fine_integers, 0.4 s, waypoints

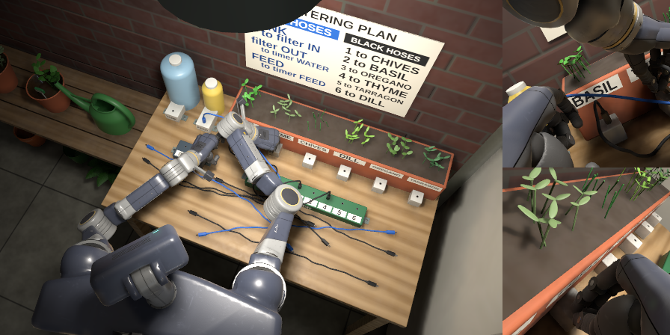R 657 -165 929, 16 -2 -99, 11 -99 4, 0, tips 16 42 125, 24 51 125, 6 48 124, -9 41 61, -21 40 55. L 594 -7 954, 33 -35 -87, -88 22 -42, 27, tips 16 -18 107, 16 -75 108, 7 -44 74, -9 -40 66, -21 -39 59. Base. Camera -111 -236 2372, 42 7 -91, 14 -99 -2
65701,-16530,92906,30927,1785,2526,0,1597,4191,12453,2403,5114,12542,609,4787,12427,-949,4127,6111,-2123,4009,5510,59431,-722,95403,-17675,24028,-7695,2653,1620,-1816,10684,1620,-7550,10773,655,-4389,7422,-949,-4044,6584,-2124,-3911,5944,0,0,0

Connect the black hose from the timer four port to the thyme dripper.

65909,-17595,92892,31022,1683,2639,0,1499,4593,12327,2309,4852,12448,621,4796,12436,-954,4133,6106,-2134,4015,5496,59472,-744,95399,-17729,24034,-7681,2605,1615,-1810,10690,1622,-7555,10768,656,-4390,7433,-950,-4046,6598,-2120,-3930,5918,18,11,7
